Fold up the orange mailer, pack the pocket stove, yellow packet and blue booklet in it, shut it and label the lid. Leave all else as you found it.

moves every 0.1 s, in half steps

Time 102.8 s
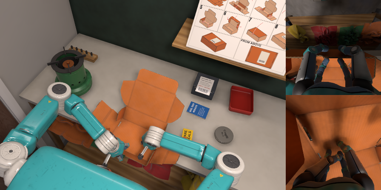C553 R510772379492593535480464591000t500522611i520500630m500525630r483500631e576713324 L475767365514595528407522471037t500526623i525500623m500475623r475500623e414709399

Ri511500503r487500501 L504496505494500503500t500494499i496500500m500504500r504500500
Rr486500500 L505494507487502507500t500495500i496500500m500504500r504500500
Ri511500503 L504494509482502508500t500496500i496500500m500504500r505500500
Rr485500500 L505494512482500508500t500502500i496500500m500504500r504500500
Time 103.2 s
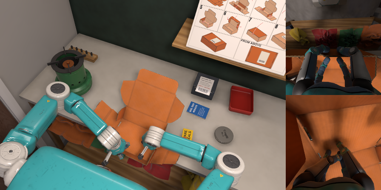C553 R510771379492593535480464591000t500522611i518500631m500525630r481500630e576713324 L475766366510598520406516470028t500520623i521500623m500479623r479500623e413709400

Rr488500499 L507494513482500508500t500502500i496500500m500505500r505500500
L506494510482500508500i500500501m500505500r505500500
Rr493500500 L505494512484500509500i501500500m500505500r505500500
Rr497500501 L505494512483500511500i500500499m500505500r505500500
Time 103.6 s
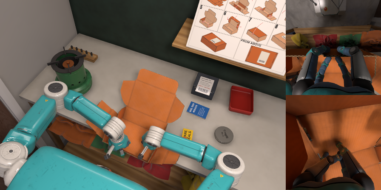C553 R510772379491593535480464591000t500522611i517500631m500525630r471500629e576714324 L476765368504600507405506469025t500522623i520500624m500484623r484500623e412709400

Rm500497500r500500502 L507494513481500510500m500505500r505500500
Rr501500502 L507496513478500511500m500505500r505500500
Rr501500501 L507496513478500511500m500505500r505500500
Rr501500501 L508498514478500511500i499500500m500505500r505500500
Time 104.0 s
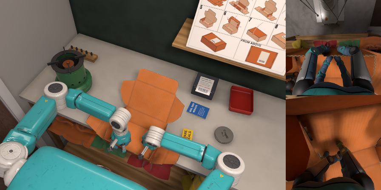C553 R510771379492593535480464591000t500522611i519500631m500525631r474500630e576713324 L477765370495599491405493469020t500523623i521500623m500489623r490500623e412709400

Rr501500501 L508498514475500512500m500505500r506500500
Rr502500501 L506498515476500510500m500506500r506500500
Rr502500501 L503498511485500508500t500495498i493500497m500507496r507500496
Rr502500500 Lt500484493i476500488m500522484r521500484
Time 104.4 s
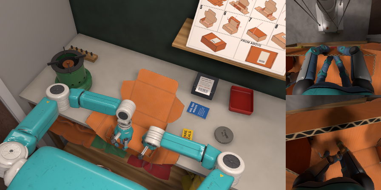C553 R511771379493593535480464591000t500522611i520500631m500525631r476500631e576713324 L478765372488596475406481471016t500522623i521500624m500493624r493500624e414711399

Rr502500500 Lt500475485i464500475m500533469r533500469
Ri509500501 Lt500475484i465500472m500535464r535500464
Rr503500500 Lt500481487i469500475m500534465
Ri508500501m500497499 Li470500475r534500465
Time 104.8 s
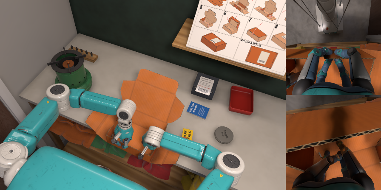C553 R511771379493593536480464591000t500522611i520500631m500525631r476500632e576713324 L478765372488596475406481471005t500513620i512500620m500495622r495500622e414711399

Ri507500501r505500499
Rr507500499
R500520496t500500499r508500499
R499486497499490506500t500501499i506500501r509500498
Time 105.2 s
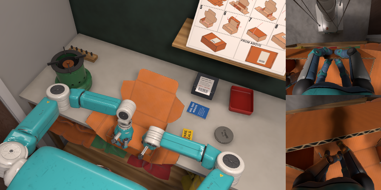C553 R511771379492593535479464591000t500521611i521500631m500525630r478500632e576713324 L478765372488596476406481471005t500513620i512500620m500495622r495500622e414711399

R496442498504480509500r508500499
R496402503512476511500t500501499i498500500r503500499
R497392501513474509500i494500499m500497500r499500500
R505396496513472509500i493500499r498500500e531446472
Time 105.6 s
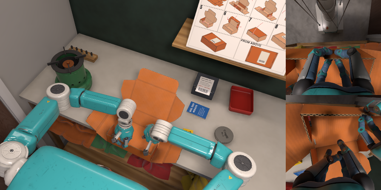C553 R510752379479589540466455583000t500521611i522500631m500525630r484500630e581705321 L479764373488596476406481471005t500513620i512500620m500495622r495500622e414711399

R517402489514472512500i495500499e537448457 Lt500483488i471500476r535500464
R541424470514474512500t500502499
R565448451514474512500t500501499
R579464443514474512500
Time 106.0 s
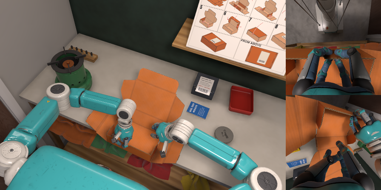C553 R520737372463582543455443569000t500521611i518500631m500525631r483500630e592696305 L478764373488596476406481471005t500513620i512500620m500495622r495500622e414711399

R583472440512474511500 Lr535500462
R583482440513474509500
R583490443514474512500t500502498
R580512445520480518500t500501499
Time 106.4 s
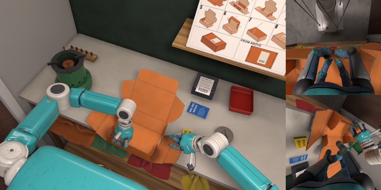C553 R539734359448573544450432554000t500521611i518500631m500525631r483500630e600693276 L478764372488596476406481471005t500513620i512500620m500495622r495500622e414711399

R576534448525490525500t500502499
R571550452529496527500t500501499 Lt500483489i471500477r536500461
R568558459528498524500
R552572467523500520500m500497499e491544450
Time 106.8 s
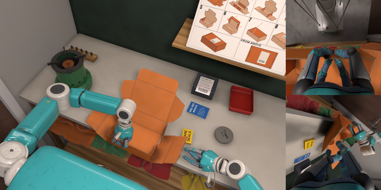C553 R554745350436554555462416537000t500521611i518500631m500525631r483500630e599695253 L478764372488596476406481471005t500513620i512500620m500495622r495500622e414711399

R529584475518500517500e491572466
R499586490511498508500e492588486 Lt500484489r536500459
R471582503t500502499e493580510
R453558520500500500500t500501499e497554530
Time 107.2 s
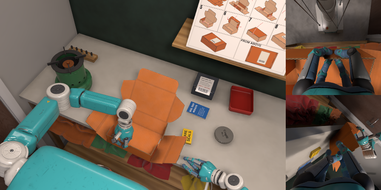C553 R553764349433546558466411532000t500522611i518500631m500525630r483500630e597712250 L478764372488596476406481471005t500513620i512500620m500495622r495500622e414711399

R443530530
R458510523
R483502507t500501499 Lt500484490i471499478r536500458
hold
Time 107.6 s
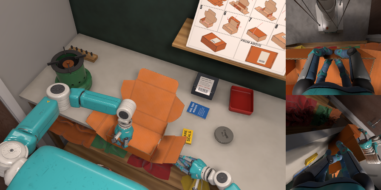C553 R546767353433546558466411532000t500521611i518500631m500525630r483500630e597716256 L478764372488596476406481471005t500513620i512500621m500495622r495500622e414711399

hold
Li472499478r537500457
hold
Rm500497500
R499496497t500502499
Rt500501499 Li472499478r537500455
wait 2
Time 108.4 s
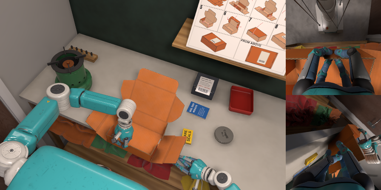C553 R546766353433546558466411532000t500521611i518500631m500525631r483500630e597716256 L478764372488596476406481471005t500513620i512500621m500495622r495500622e414711399

Lt500485491i472499479 B503500500
Rt500502498 B514500500
Rt500501499 B528500500
Rt500502499 Lt500483489i470499475r534500466 B535500503
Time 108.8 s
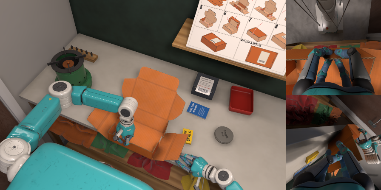C553 R548766357434546559466411532000t500521611i518500631m500525631r483500630e600716261 L481764377488596476406482471005t500513620i512500621m500495622r495500622e417711405

Rt500501499 B532501504
B521501504
Rm500497499
hold
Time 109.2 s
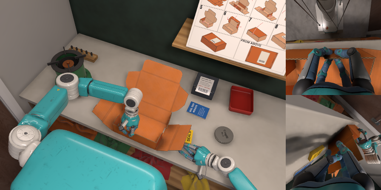C553 R552766367433546558466411532000t500521611i518500631m500525631r483500630e604716270 L485765387488596476406481471005t500513620i512500621m500495622r495500622e420711413

Rt500502498
Rt500501499 Lt500484489i471499476r535500464
Rt500502499 Lt500483489i470499475r534500467
Rt500501499
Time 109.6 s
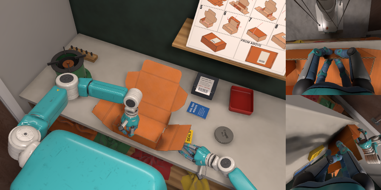C553 R552766367433546558466411532000t500521611i518500631m500525630r483500630e604716270 L485765387488596476406481471005t500513620i512500621m500495622r495500622e420711413

hold
Lt500484489i471499476r535500463
hold
Rt500502499
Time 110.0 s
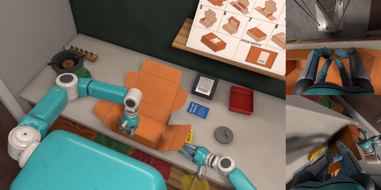C553 R552766367433546558466411532000t500521611i518500631m500525630r483500630e604716270 L485764387488596476406481471005t500513620i512500621m500495622r495500622e420711413

R490490506501496498500t500501499 L498498499500500500500 B500500500
R472474521499488497500m500497500
R460462533497484496500t500501499 Lt500483489i470499475r534500467
R458460536498482495500
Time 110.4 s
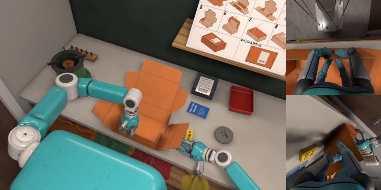C553 R547762371430548553463412530000t500521611i518500631m500525631r483500630e605715277 L485764387488597477406482471005t500513620i512500621m500495622r495500622e420710413

R456464535498482495500
R453468536498480492500m500496499
R451474535496480491500e496490578
R450484534495480488500m500495499
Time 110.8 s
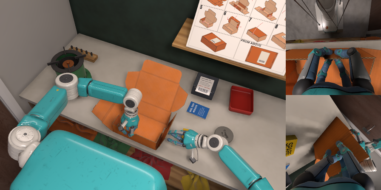C553 R537755379426552541454415525000t500521611i518500631m500524630r483500630e605714292 L485764387488597477406482471005t500513620i512500621m500495622r495500622e420711413

R452492526495486488500m500495499
R459496516496494491500t500501499m500494499 L501498498
R471498507497498494500t500501498
R482498499t500501499m500495499
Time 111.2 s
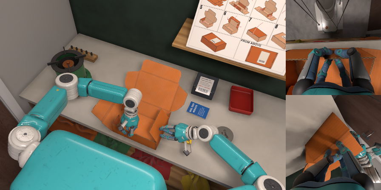C553 R529755384427559535447419525000t500520612i518500631m500522630r482500630e603712303 L484765387488597477406481470005t500513620i512500621m500495622r495500622e420711414

R490498497t500502498
Rt500502498m500494499
Rt500501499m500494498
R496504500500498500500t500501498m500493498 Li470499474r534500466
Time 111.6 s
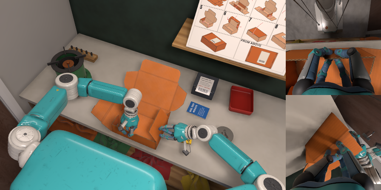C553 R529754383427559535447419525000t500520612i518500631m500522630r481500631e603712303 L484765387488597477406481470005t500513620i512500621m500495622r495500622e420711414

R499514502497496496500t500501499r502500500
R503524504497496494500t500501498m500492498 Lt500484490i471499476m500535462
R505528503t500501499i499500500
R502528501m500490497r498500501
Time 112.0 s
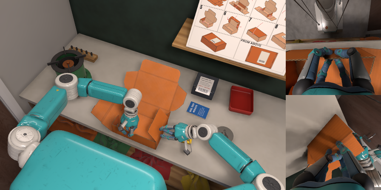C553 R530757384428561533444421525000t500520611i518500631m500523630r485500630e603713304 L484765387488597477406481470005t500513620i512500620m500495622r495500622e420711414

R498528499m500488497r498500500
R496524500t500501499m500485496r498500500
R496526500i501500500m500482495r495500501
R496524500t500501499m500478494r496500501
